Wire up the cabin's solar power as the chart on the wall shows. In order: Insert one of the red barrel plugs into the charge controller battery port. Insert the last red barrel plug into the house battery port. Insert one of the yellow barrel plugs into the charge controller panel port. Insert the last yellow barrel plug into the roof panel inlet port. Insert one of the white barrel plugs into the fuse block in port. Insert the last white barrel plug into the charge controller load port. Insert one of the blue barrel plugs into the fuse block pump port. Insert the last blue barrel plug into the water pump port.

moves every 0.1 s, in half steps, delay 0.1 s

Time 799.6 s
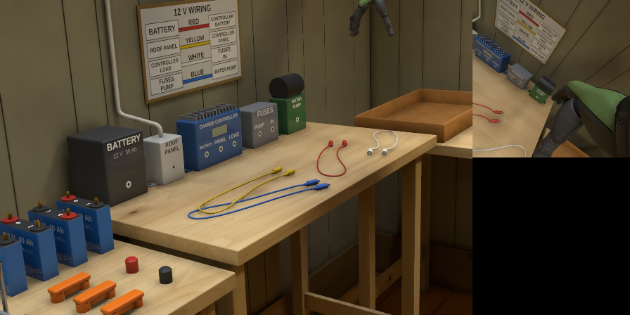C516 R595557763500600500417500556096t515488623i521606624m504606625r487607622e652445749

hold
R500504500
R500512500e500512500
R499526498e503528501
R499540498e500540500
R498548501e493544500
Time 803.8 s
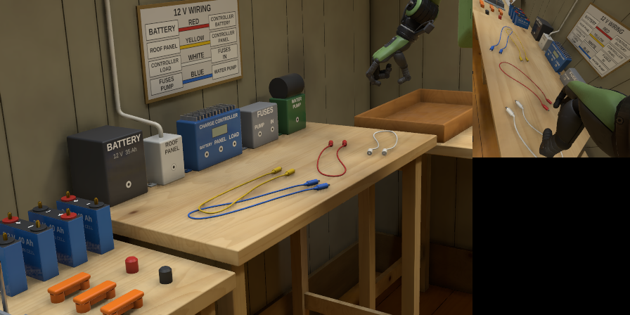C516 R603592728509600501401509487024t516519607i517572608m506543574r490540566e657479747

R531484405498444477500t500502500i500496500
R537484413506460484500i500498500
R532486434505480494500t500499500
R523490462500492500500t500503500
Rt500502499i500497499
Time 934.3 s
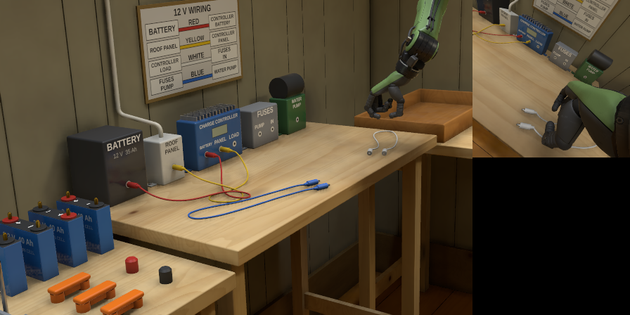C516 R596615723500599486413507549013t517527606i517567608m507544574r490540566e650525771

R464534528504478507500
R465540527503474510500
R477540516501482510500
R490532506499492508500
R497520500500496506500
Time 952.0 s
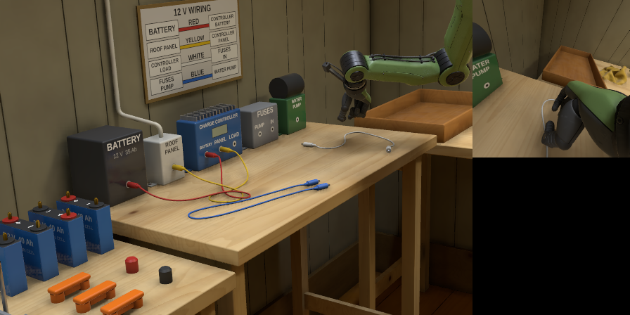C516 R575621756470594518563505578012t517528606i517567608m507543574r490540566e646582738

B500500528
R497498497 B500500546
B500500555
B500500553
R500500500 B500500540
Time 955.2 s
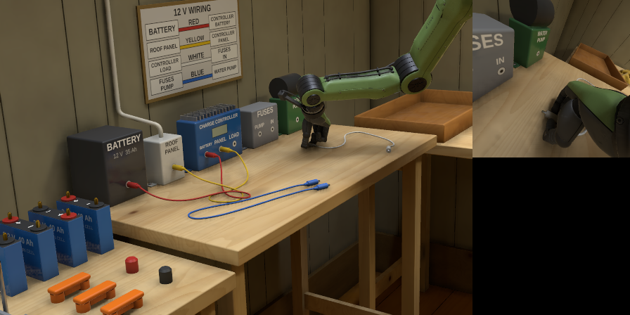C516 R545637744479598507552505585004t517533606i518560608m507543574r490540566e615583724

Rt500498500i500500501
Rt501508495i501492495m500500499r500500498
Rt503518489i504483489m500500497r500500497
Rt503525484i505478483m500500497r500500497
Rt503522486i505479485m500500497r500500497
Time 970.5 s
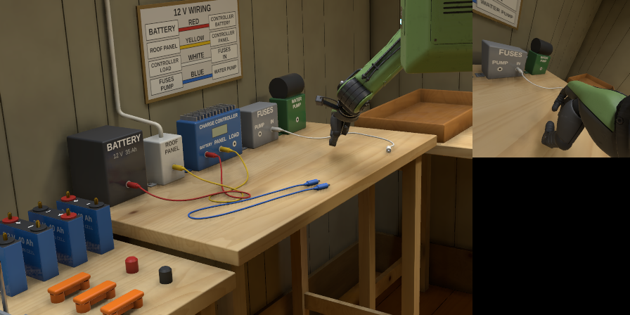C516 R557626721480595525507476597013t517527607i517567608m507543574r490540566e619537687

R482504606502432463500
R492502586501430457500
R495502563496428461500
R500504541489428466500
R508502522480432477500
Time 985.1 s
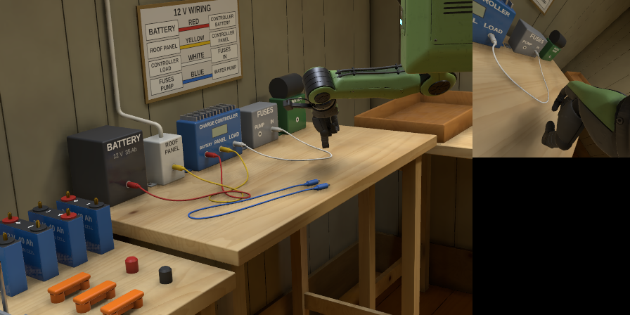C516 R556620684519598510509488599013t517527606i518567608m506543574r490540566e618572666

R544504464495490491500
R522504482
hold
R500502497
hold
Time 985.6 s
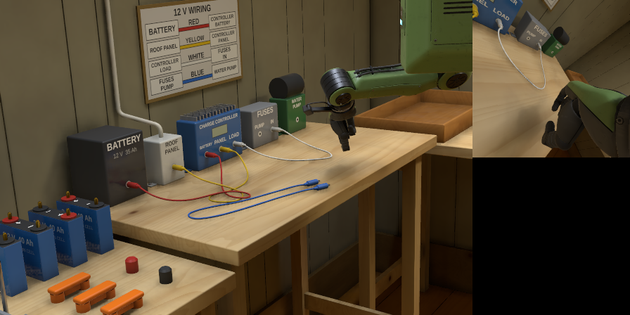C516 R563621679523597509504490599013t517527606i518567608m506543574r490540566e623570666

hold
B500500507
B500500520
R497500500 B500500535
R496500499500498500500 B500500548
B500500559
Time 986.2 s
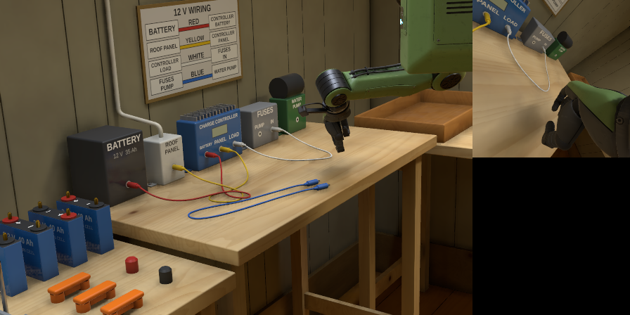C516 R554621676522597510497490599013t517527606i518567608m506543574r490540566e614570667

R499498499 B500500567
B500500572
B500500574
B500500574
B500500570
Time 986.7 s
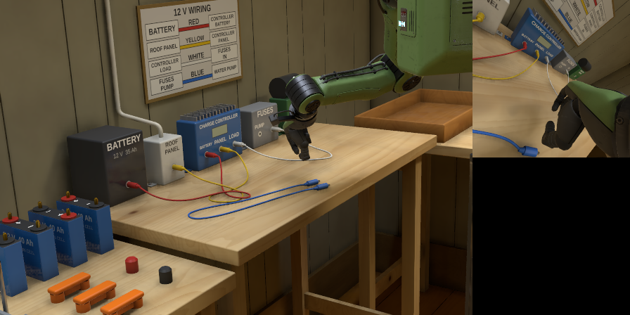C516 R527621659519597516471490595013t517527606i518567608m506543574r490540566e586570665

B500500564
B500500554
B500500543
B500500529
R503500501 B500500515
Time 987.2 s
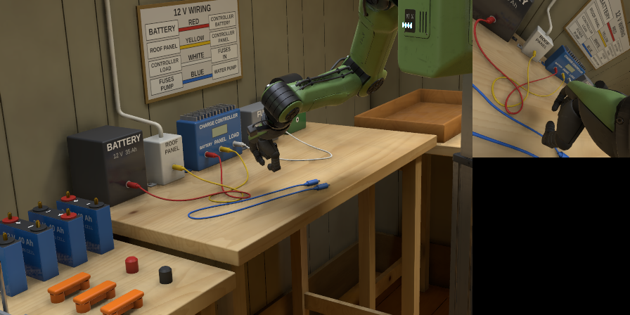C516 R510621641515597519452490587013t517527606i518567608m506543574r490540566e568570660

B496500506
B486500507
R503500501 B473500514
B460499521
B449499527
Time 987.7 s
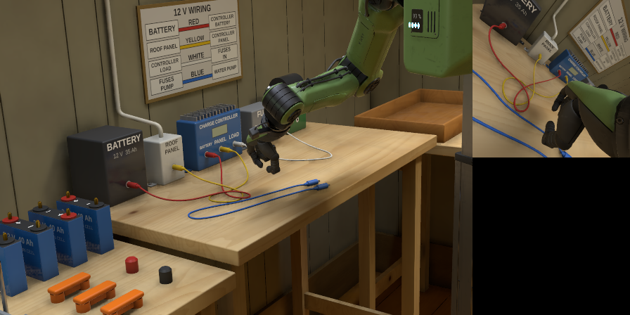C516 R513621640514597520448490585013t517527606i518567608m506543574r490540566e573570663

B442498530
B439498532
B439498532
B441498530
R498500498 B447499528
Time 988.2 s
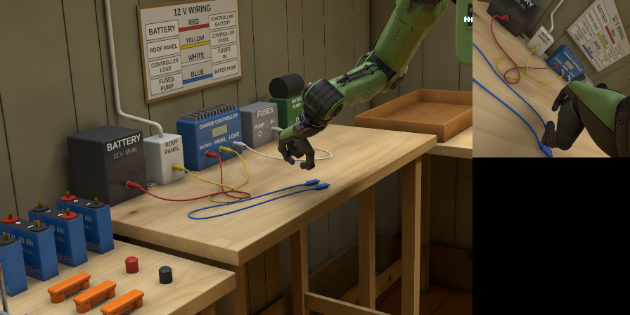C516 R534621643512597521438490578013t517527606i518567608m506543574r490540566e590570673

B456499522
B468499517
R498502498 B481500511
hold
hold
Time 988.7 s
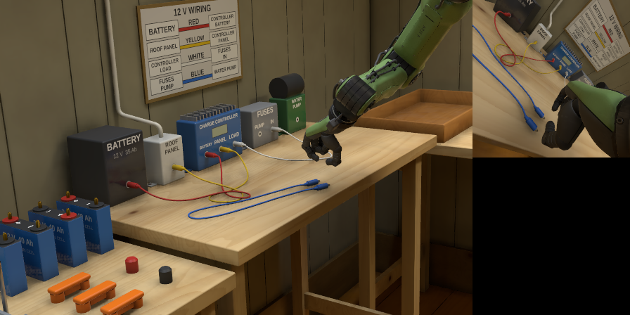C516 R545621646510597522433490574013t517527606i518567608m506543574r490540566e598570679

hold
R500500498500502500500
hold
hold
hold
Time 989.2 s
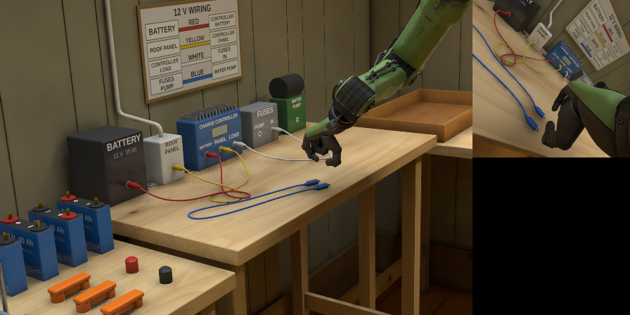C516 R545621646510597522434490575013t517527606i518567608m506543574r490540566e598570678

R498500500
hold
hold
R497522496496510499500
R495548493492522497500
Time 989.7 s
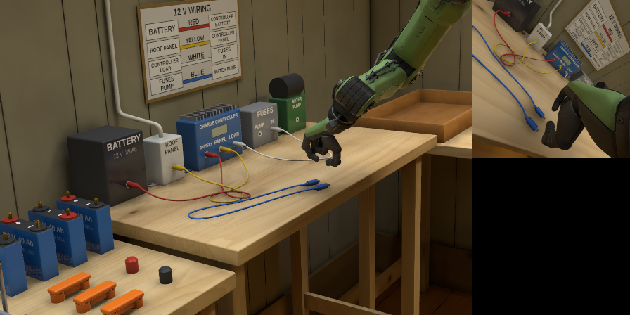C516 R545621646510597522435490575013t517527606i518567608m506543574r490540566e598572677

R493562491492526497500
R495560493494524497500
R498548496494516497500
R500534498496506499500
R500516502t500504499i500496498m500500499
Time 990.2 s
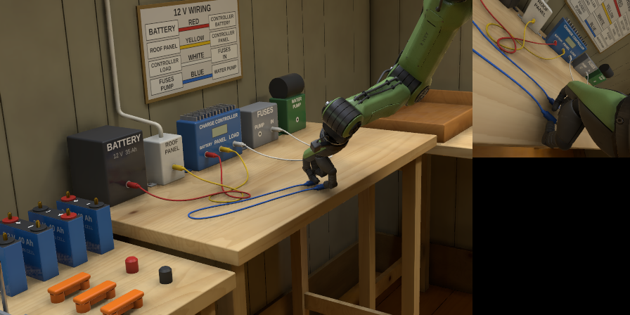C516 R543636644517598513450498586012t517527606i518566607m506543574r490540566e600580668

R499510506t501510497i501492497m500500497r500500497
R497504506t502517493i503484492
R497500504t500499502i499501502m500500502r500500501
R500498502500500500500t500499501i500499501m500500501r500500501
R500498500500500500500t501503499i501495499m500500497r500501498
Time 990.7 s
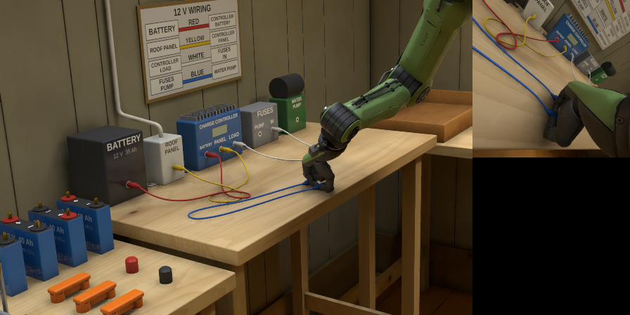C516 R543637645517598513450497586001t518535604i519560605m506543572r490540564e600580669

Rt501507496i501492496m500500497r500500497
Rt502514492i503487492m500500497r500500497
Rt502520487i504482487m500500497r500500497
Rt502519488
Rt503522487i505478486m500500497r500501497
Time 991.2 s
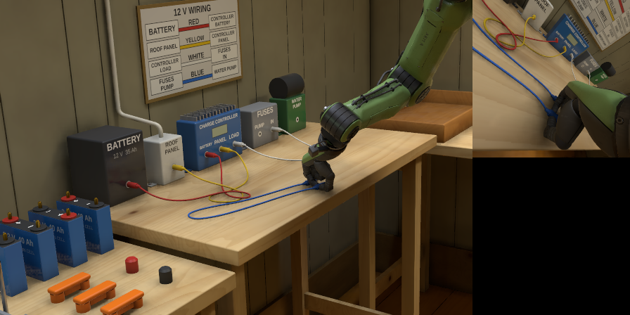C516 R543637645517598513450497586000t518537603i519558606m506543568r490541560e600580669

Rt503522488m500500497
Rm500500497r500501498
Ri505478484m500501498r500501498
hold
hold
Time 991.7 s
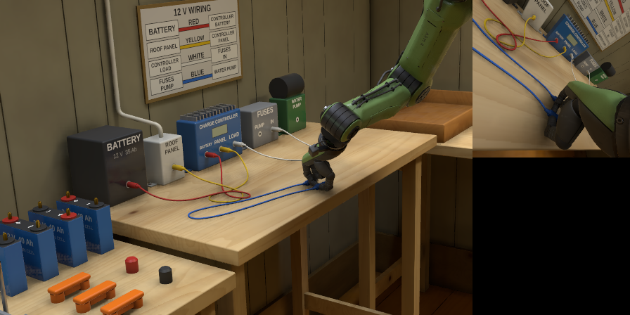C516 R543637645517598513450497586000t518537604i519558607m506544564r490543556e600580669

Rm500501499r500501499
R500498500500498500500
R496484501502492502500
R490468499502484502500
R482472498502470502500
R476484499500460500500
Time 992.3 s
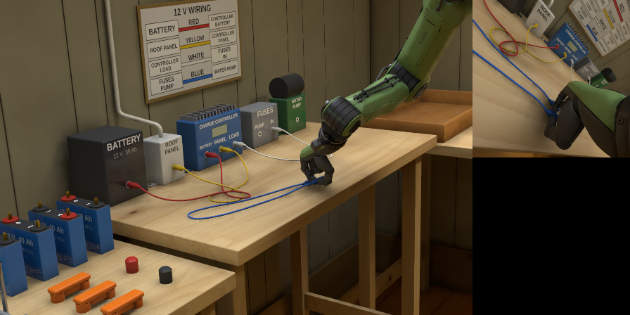C516 R541632645514598516439496579000t518537604i519558607m506545563r490543555e599576673

R474494499500454500500
R474498499500448500500
R476500499500444500500
R478500499502442500500
R476500499504438499500
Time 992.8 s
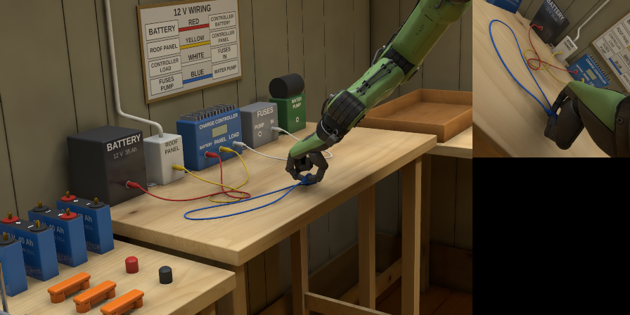C516 R534632645505597522409496541000t518537604i519558607m506545563r490543555e597565683

R476502499504436498500
R476502501506434497500
R476502501507432495500
R476502501511430494500
R476504499513432494500
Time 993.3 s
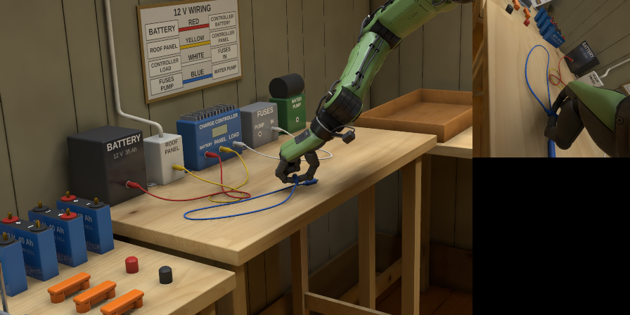C516 R526632646493596528402499480000t518537604i519558607m506545563r490543555e587545691

R474506499513432494500
R474506503513432494500
R472506506512432496500i505477483
R472508506508434499500
R472508506502440500500
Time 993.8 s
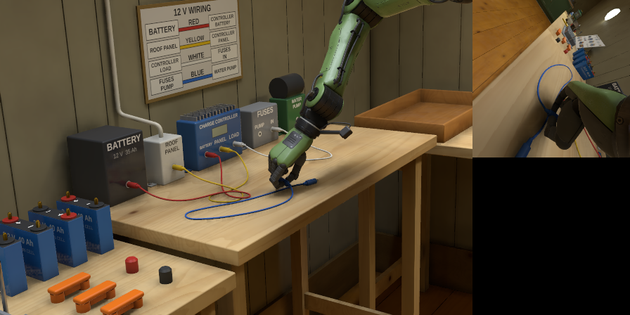C516 R518634647477592530433508426000t518537604i519558607m506545563r490543555e576533690

R475506509494450503500
R468506516487466510500
R463506523484482514500
R461506523488494518500
R466508519492502517500
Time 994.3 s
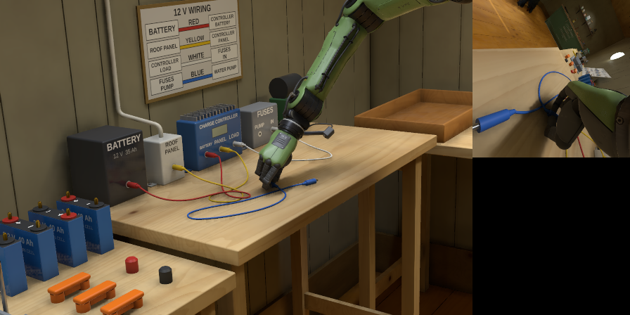C516 R509635652462591514456496410000t518537604i519558607m506545563r490543555e580539690

R479506509
Rt503521488i505477482
hold
hold
hold
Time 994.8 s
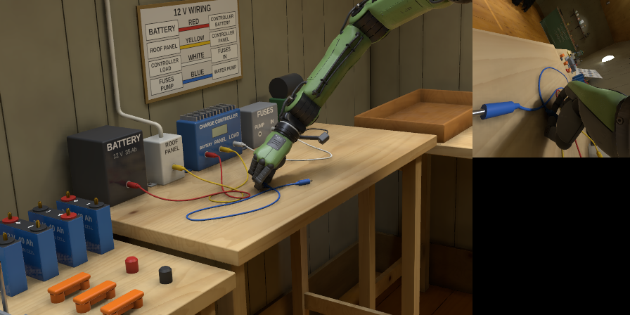C516 R506636653458590513455492411000t518537604i519558607m506545563r490543555e582542690

hold
Rt502511495i503487492
Rt500501500i500499500
Rt500499500i500501500
Rt500498501i500502500
Rt500497500i500503500
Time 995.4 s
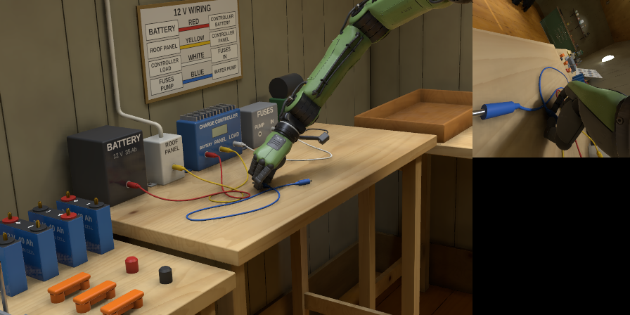C516 R506636653458590514455492411003t517534605i518560607m506545563r490543555e582542690

Rt500493501i500506500m500499503r500499503
Rt500493501i499506500m500499507r500499505
R500500500t500496500m500498507r500499505
Rt500499500m500500506r500499505
Rm500500504r500499505
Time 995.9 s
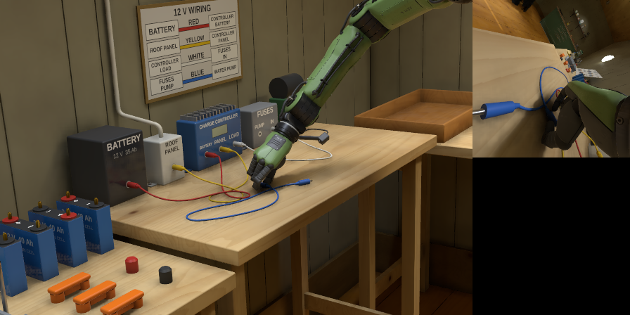C516 R506636653458590514455492411013t517527606i517567607m506543571r490542561e582542690

R500490500501498496500m500500503r500499504
R498474500502496488500m500500502r500499503
R496470497506504481500
R497476494507520479500
R499484494508534485500
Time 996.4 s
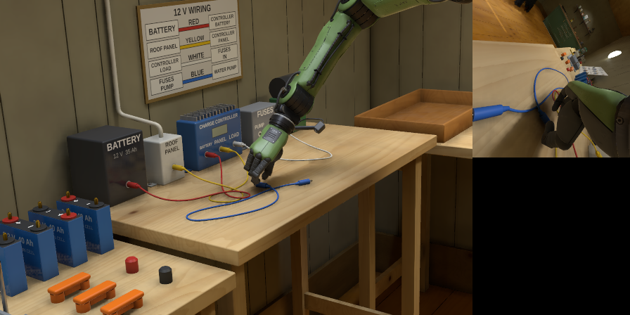C516 R506631653470594518450501413013t517527606i517567608m506543574r490540566e572530688

R501490496509542495500
R504490498506550501500
R506488499499558504500
R506486499489564507500
R506486499481566509500
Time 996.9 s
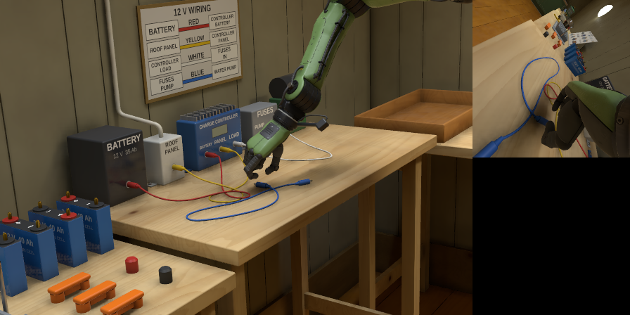C516 R507628653482594530415501447013t517527606i517567608m506543574r490540566e570527687

R508486499473566508500
R508488499469568510500
R508488499465570513500
R510490499464570515500
R512490498466568517500
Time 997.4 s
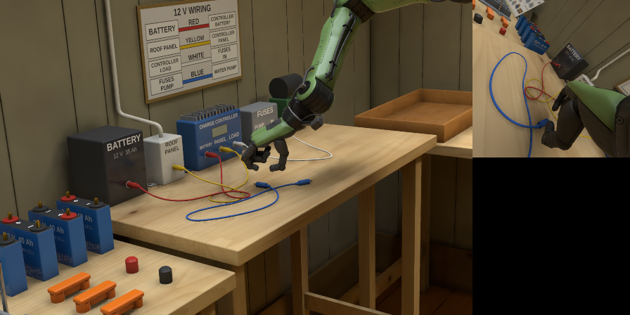C516 R510625652486598511402485510013t517527606i517567608m506543574r490540566e574532689

R512492496470566518500
R510494497474566517500
R509494495476566515500
R509494493478564515500
R509494493479562513500
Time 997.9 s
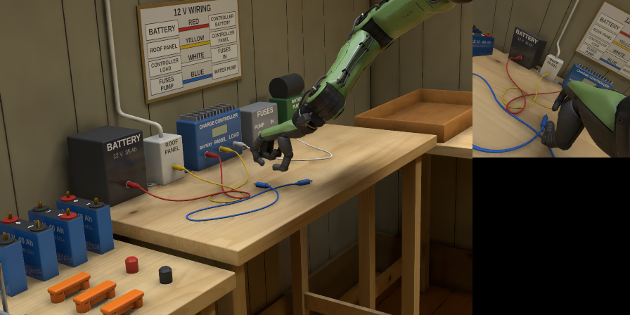C516 R512623650473596498430482569013t517527606i517567608m506543574r490540566e586553687

R509496495481562513500
R509496495481560512500
R509496495483558512500
R509496495485558510500
R509496493485556510500
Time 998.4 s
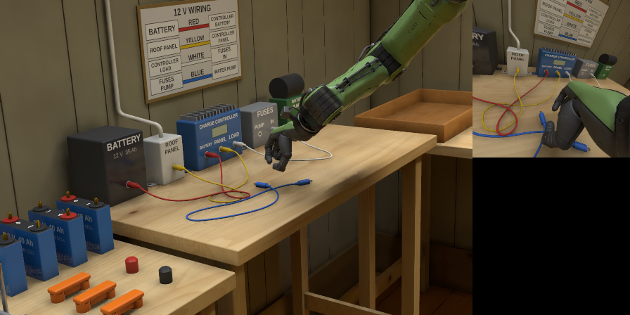C516 R514622648462593500480491598013t517527606i517567608m506543574r490540566e589569676

R511496491487554512500
R511498493487554512500
R511500493489552511500
R511508491491544509500
R509520493493534505500
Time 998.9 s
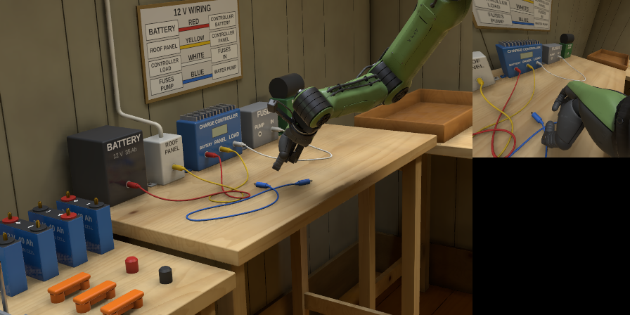C516 R517623646455589510527503596013t517527606i517567608m506543574r490540566e587579664

R506522497494520503500
R502512498
R500504500500502500500
R500500500
hold
